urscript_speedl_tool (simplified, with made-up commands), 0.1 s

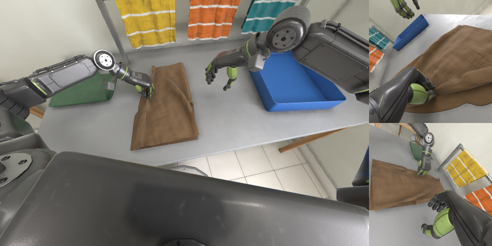R 123 338 341, 0 100 -1, -82 1 57, 47, tips 15 16 124, 21 78 125, 4 77 125, -13 78 121, -27 80 109. L -181 481 404, 0 100 0, -98 0 -18, 0, tips 15 -43 125, 22 -54 127, 2 -49 125, -13 -47 122, -28 -49 110. Base. Head 10 62. Camera 508, 0 88 47, 100 0 0

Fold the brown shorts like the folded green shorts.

right: speedl(in_tool([0.000, 0.000, 0.000, 0.00, 0.00, 0.00]), a=5)
right: rq_move(131)
right: set_thumb([0.000, 0.000, 0.000])
right: set_index([0.000, 0.000, 0.000])
right: set_middle([0.000, 0.000, 0.000])
right: set_ring([0.000, 0.000, 0.000])
right: set_little([0.000, 0.000, 0.000])
left: speedl(in_tool([-0.004, 0.012, -0.008, 0.19, -0.04, 0.00]), a=5)
left: rq_move(255)
left: set_thumb([0.000, 0.000, 0.000])
left: set_index([0.000, 0.000, 0.000])
left: set_middle([0.000, 0.000, 0.000])
left: set_ring([0.000, 0.000, 0.000])
left: set_little([0.000, 0.000, 0.000])
set_base([0.000, 0.000, 0.00])
set_head([0.00, 0.00])
